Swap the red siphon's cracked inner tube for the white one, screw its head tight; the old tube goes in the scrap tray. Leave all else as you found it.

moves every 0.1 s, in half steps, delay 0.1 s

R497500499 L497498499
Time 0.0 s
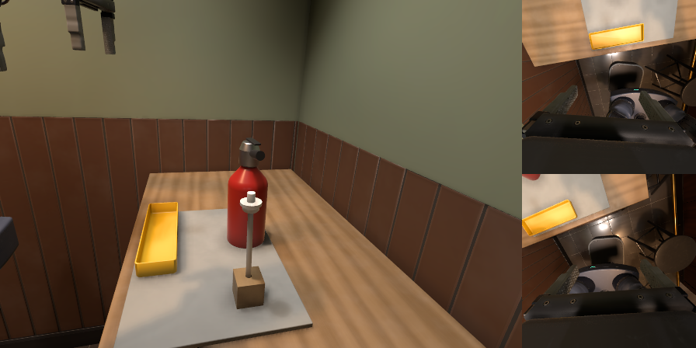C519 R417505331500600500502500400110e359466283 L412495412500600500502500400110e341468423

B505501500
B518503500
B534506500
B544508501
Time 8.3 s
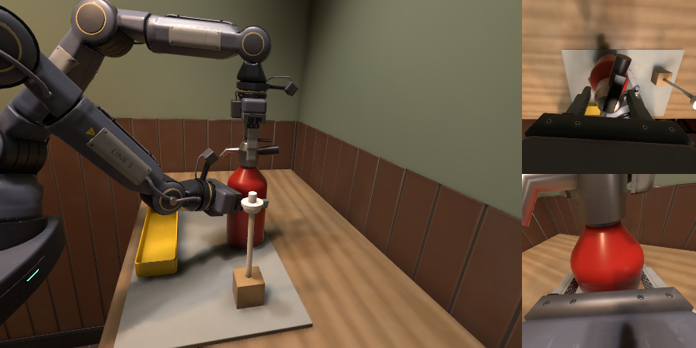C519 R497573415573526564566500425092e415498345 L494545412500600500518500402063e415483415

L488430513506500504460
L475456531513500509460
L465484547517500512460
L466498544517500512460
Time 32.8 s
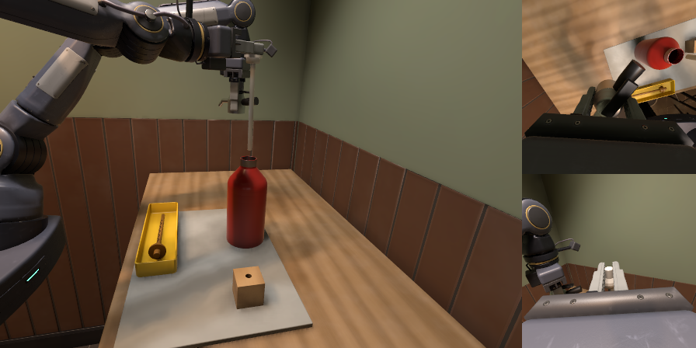C519 R496489413576500565565499424012e388473330 L482525453500600500487500401048e409483428

hold
hold
hold
R496510497
R496524497
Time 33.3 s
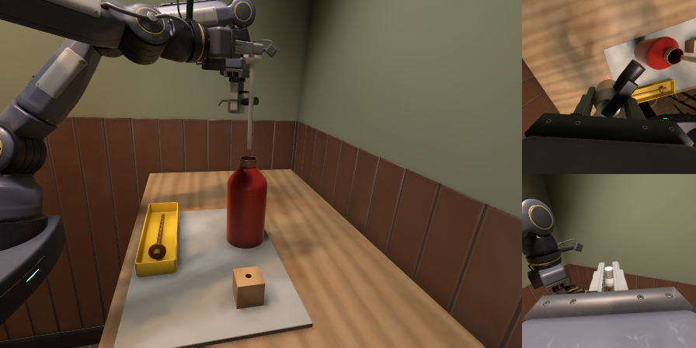C519 R496489414575500566566500425012e388473332 L482525453500600500487500401048e409483428

R498544496
R498562496
R499586498
R499604498
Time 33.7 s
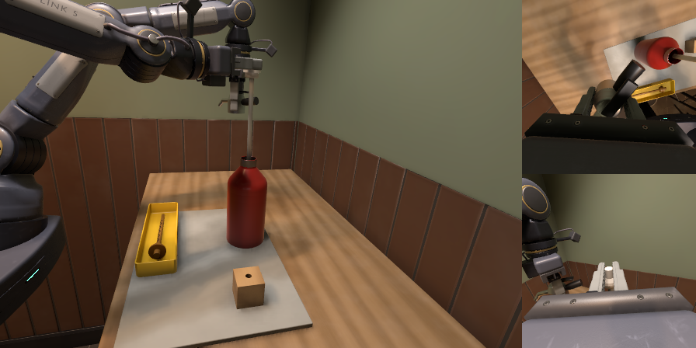C519 R496496414575500566566500425012e388475336 L482525453500600500487500401048e409483428

R496614497e512538555
R496614497e515544557
R496610497e521548554
R500606496e524548548
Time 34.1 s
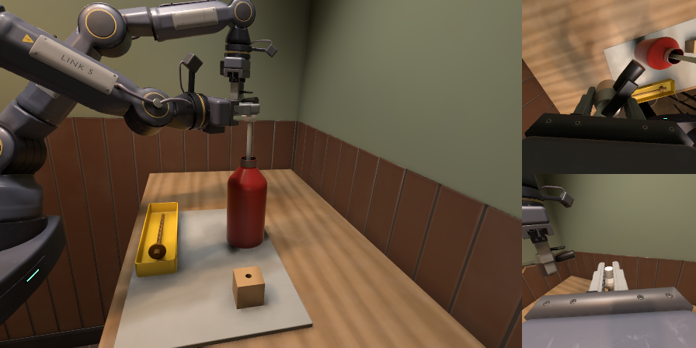C519 R496519414575500566566500425012e390483347 L482525453500600500487500401048e409483428

R498578496e520538535
R496546497e513526521
R496518497498500501500
hold
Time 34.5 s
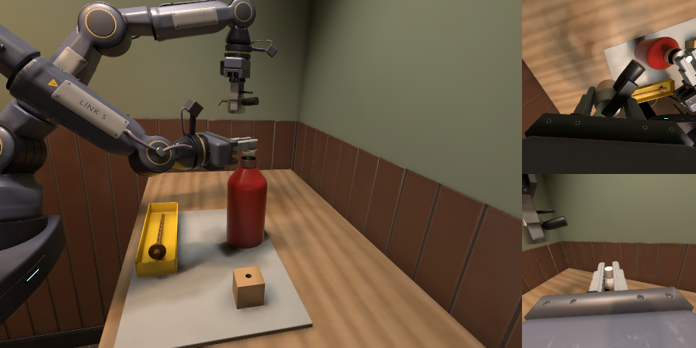C519 R496539414575500566566500425012e394491355 L482525453500600500487500401048e409483428

hold
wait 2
R497498499
R497500499
R499504498
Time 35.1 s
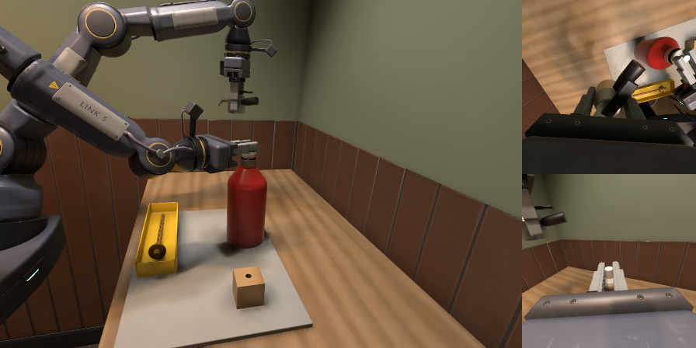C519 R496540414575501566566500425012e394491355 L482525453500600500487500401048e409483428

R499504498
R499504498
R496504497
R496504497502500499500
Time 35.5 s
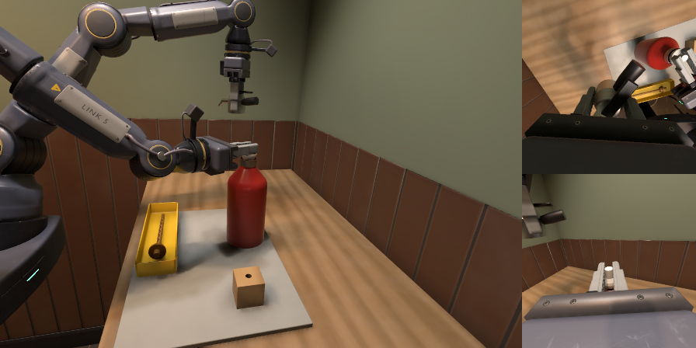C519 R496541414575501566566499425012e394492355 L482525453500600500487500401048e409483428

R496506497
R499506498
R499506498
hold
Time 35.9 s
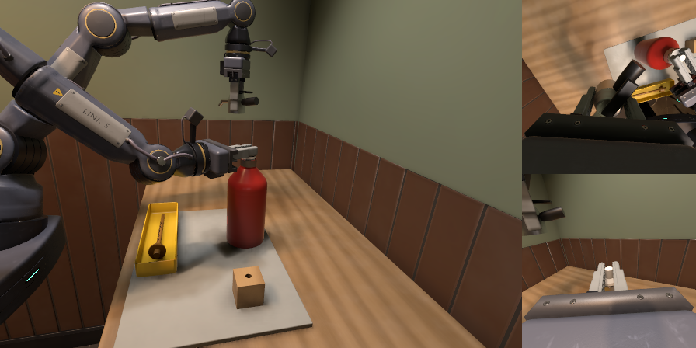C519 R496543414575500566566500425012e395493356 L482525453500600500487500401048e409483428

R496500497
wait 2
R496498497500500500540
R496498497500500500540
R496498497500500500540
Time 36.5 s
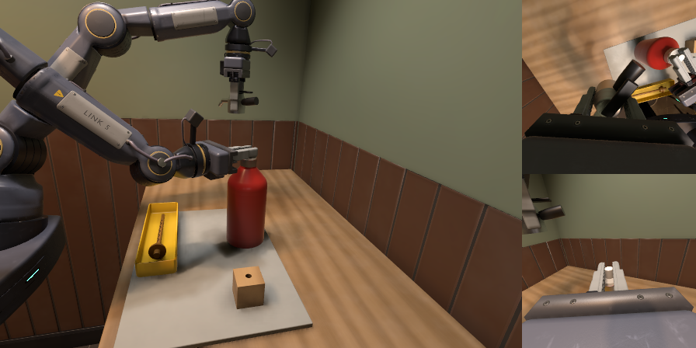C519 R496543414575500566566500425012e395493356 L482525453500600500487500401048e409483428

R499498498500500500540 L498498496
R499498498500500500540
R498498496500500500540
R496498497500500500540
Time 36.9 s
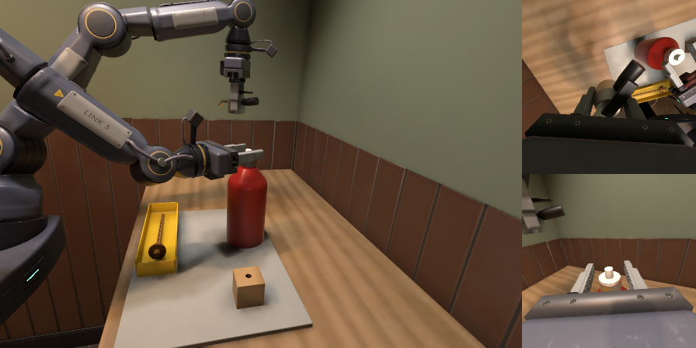C519 R496544414575500566566500425052e395493356 L482526453500600500487500401048e409483428

R496498497500500500540
R497498499500500500530 L496496497
hold
hold
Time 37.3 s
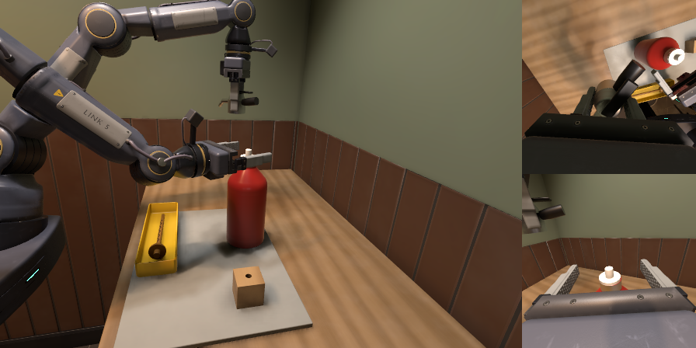C519 R496544414575500566566500425110e395493356 L482525453500600500487500401048e409483428

R498498496
L499498494
L503500476
L509502455
L516502434
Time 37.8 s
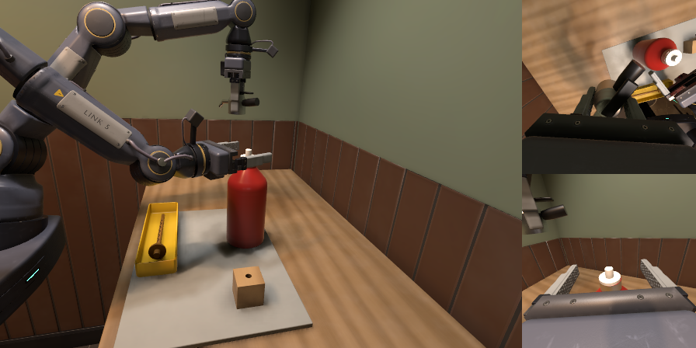C519 R496544414575500566566500425110e395493356 L483526450500600500487500401048e409483428

L518504421
L520506416
L521506413
R497506499498500501500 L522506415
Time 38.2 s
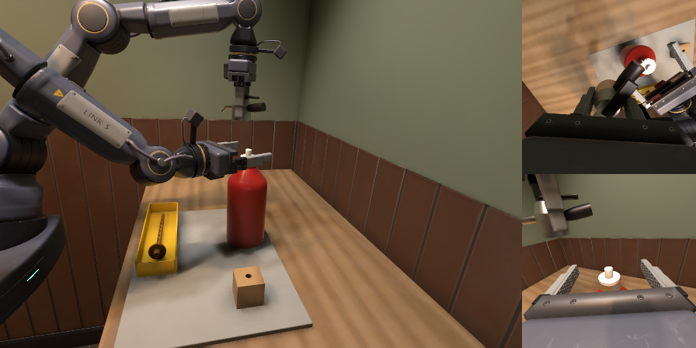C519 R496544414575500566566500425110e395493356 L487527434500600500487500401048e411482422

R497518499497500504500 L521506413
R499542498493500508500 L518508421
R500568500487500513500 L518516428
R503584501484500517500e520526512 L511530452
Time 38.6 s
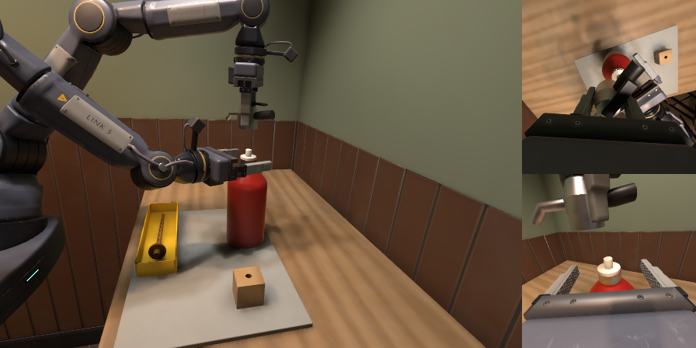C519 R496550414575506566566500425110e396494357 L492530417500600500487500401048e414483415

R501590502485500519500e522530513 L504542473
R500582500487500518500e522528512 L497548490
R499566498488500513472e520524508 L496546497
R498542496493500508500 L497534499
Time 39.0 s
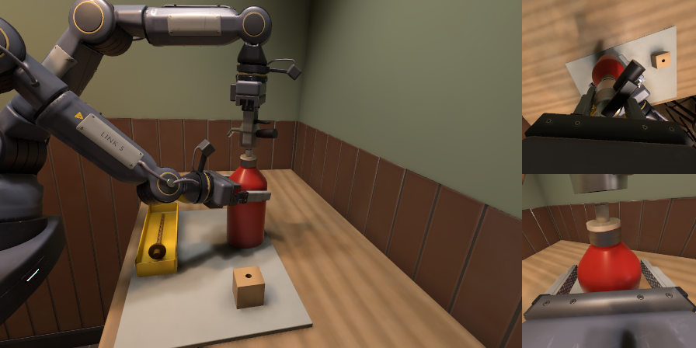C519 R497568415573523564566500425110e400500359 L494539412500600500487500401048e415483413

R496518497 L499518498
L496504497
L496500497
hold
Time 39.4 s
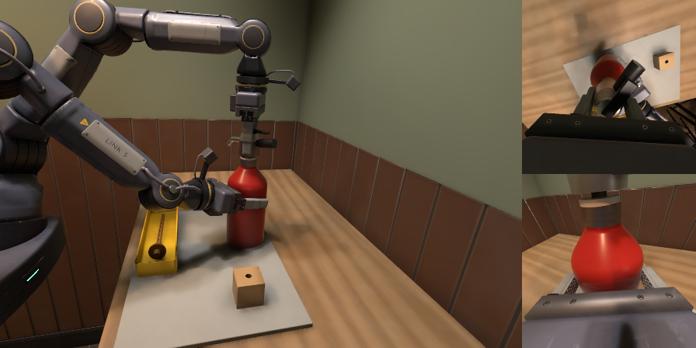C519 R497573415573526563566500425092e402501360 L494543412500600500487500401048e415483414

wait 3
L495498498
L495500498
L495504498
L497508499
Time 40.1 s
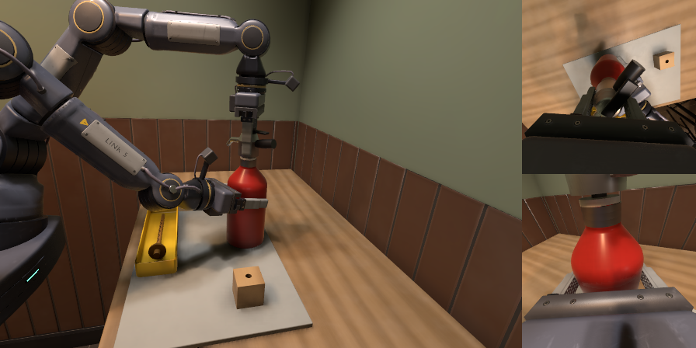C519 R497573415573526563566500425092e402501360 L493544412500600500487500401048e415483414

L497506499
L496504497
L498504496
L498506496
